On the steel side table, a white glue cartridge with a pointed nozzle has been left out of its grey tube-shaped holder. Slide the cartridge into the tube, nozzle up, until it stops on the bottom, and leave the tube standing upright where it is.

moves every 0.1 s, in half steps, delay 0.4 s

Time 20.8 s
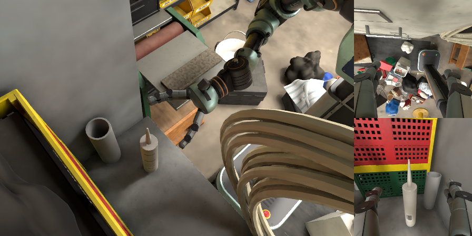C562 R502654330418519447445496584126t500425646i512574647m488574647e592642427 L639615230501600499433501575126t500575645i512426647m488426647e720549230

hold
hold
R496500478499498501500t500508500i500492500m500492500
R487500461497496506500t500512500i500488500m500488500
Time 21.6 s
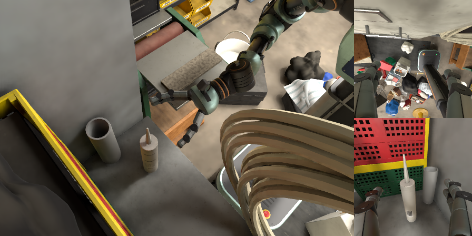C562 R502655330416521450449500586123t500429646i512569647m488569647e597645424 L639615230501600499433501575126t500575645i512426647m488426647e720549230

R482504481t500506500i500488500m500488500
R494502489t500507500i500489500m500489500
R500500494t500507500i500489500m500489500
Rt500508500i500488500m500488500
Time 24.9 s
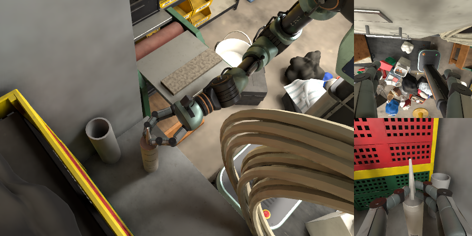C562 R491656319416517449448500586007t500486645i512510646m488511647e593655407 L639615229501600499433501575126t500575645i512426647m488426647e720549230

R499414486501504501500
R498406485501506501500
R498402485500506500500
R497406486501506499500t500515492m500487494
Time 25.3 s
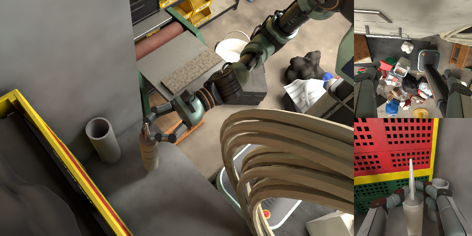C562 R491647319416517449449500586007t500486645i512510646m488511647e589655408 L639615230501600499433501575126t500575645i512426647m488426647e720549230

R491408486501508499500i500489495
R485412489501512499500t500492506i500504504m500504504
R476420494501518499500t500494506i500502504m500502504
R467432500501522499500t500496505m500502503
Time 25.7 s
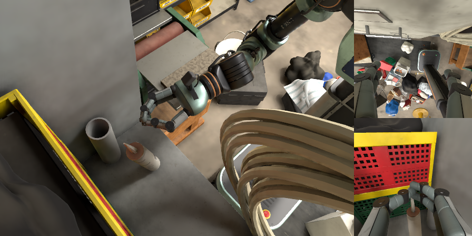C562 R489627317414518452452500588000t500498640i512502643m488502643e578656401 L639615230501600499433501575126t500575645i512426647m488426647e720549230

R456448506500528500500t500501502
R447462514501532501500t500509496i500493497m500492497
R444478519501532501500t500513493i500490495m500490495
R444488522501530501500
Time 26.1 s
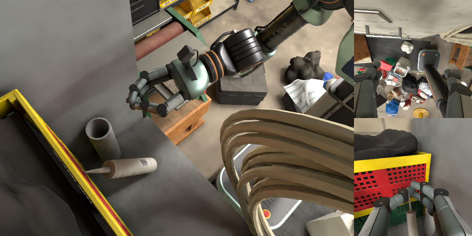C562 R484607317410519460460500591000t500494644i512504646m488504646e564656382 L639615230501600499433501575126t500575645i512426647m488426647e720549230

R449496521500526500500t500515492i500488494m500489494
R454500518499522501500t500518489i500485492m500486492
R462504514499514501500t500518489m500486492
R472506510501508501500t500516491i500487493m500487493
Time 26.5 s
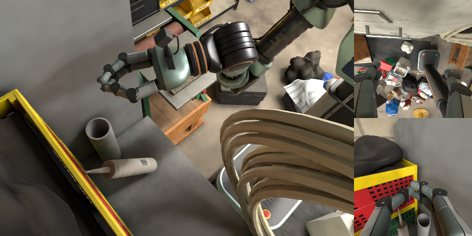C562 R472599321404520481480499598000t500495645i512502646m488502646e556652366 L639615229501600499433501575126t500575645i512426647m488426647e720549230

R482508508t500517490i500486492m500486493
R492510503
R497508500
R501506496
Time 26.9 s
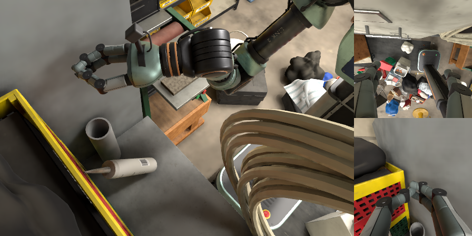C562 R461598326402520496496499600000t500497643i512501646m488501645e550648365 L639615230501600499433501575126t500575645i512426647m488426647e720549230

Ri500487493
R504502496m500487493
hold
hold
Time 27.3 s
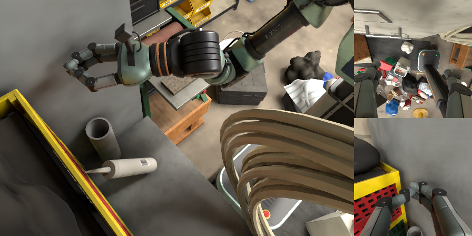C562 R457600328402520498497499600000t500497643i512501645m488501645e548648369 L639615230501600499433501575126t500575645i512426647m488426647e720549230

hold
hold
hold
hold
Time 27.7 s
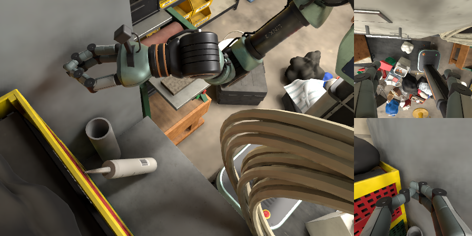C562 R457601328402520498497499600000t500497643i512501645m488501645e549648369 L639615229501600499433501575126t500575645i512426647m488426647e720549230

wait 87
R509518490501496496500t500515492i500489494m500488494
R515538481502490489500t500507496i500495497m500495497
R519558471505482483500t500490501i500511501m500511501
R521572465506478478500t500493502i500508501m500508501
R524580465507476474500t500486502i500515501m500515501
